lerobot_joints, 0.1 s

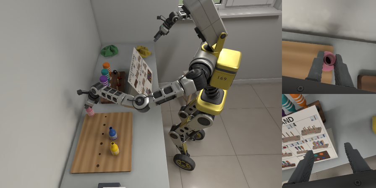R joints 127 70 -121 117 -88 49 26, 488 -243 322, 56 34 -76, 39 -91 -12, 60. L joints 64 42 -54 50 -129 59 28, 662 458 152, 53 18 -83, 38 -93 4, 21. Torso joints 418. Base. Camera -33 899 1003, 36 -59 -73, -88 -47 -5
{"right_j1.pos": 127.2, "right_j2.pos": 70.2, "right_j3.pos": -121.1, "right_j4.pos": 116.9, "right_j5.pos": -87.7, "right_j6.pos": 49.1, "right_j7.pos": 26.4, "right_grip.pos": 54, "left_j1.pos": 63.9, "left_j2.pos": 42.3, "left_j3.pos": -54.3, "left_j4.pos": 50.1, "left_j5.pos": -129.0, "left_j6.pos": 58.6, "left_j7.pos": 28.3, "left_grip.pos": 19, "t1.pos": 418.0, "forward.pos": 0.0, "left.pos": 0.0, "turn_left.pos": 0.0}

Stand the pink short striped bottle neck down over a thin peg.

{"right_j1.pos": 124.2, "right_j2.pos": 67.9, "right_j3.pos": -118.2, "right_j4.pos": 111.3, "right_j5.pos": -75.5, "right_j6.pos": 47.0, "right_j7.pos": 21.6, "right_grip.pos": 54, "left_j1.pos": 64.9, "left_j2.pos": 43.7, "left_j3.pos": -51.6, "left_j4.pos": 57.3, "left_j5.pos": -124.1, "left_j6.pos": 66.0, "left_j7.pos": 33.3, "left_grip.pos": 0, "t1.pos": 418.1, "forward.pos": 0.0, "left.pos": 0.0, "turn_left.pos": 0.0}
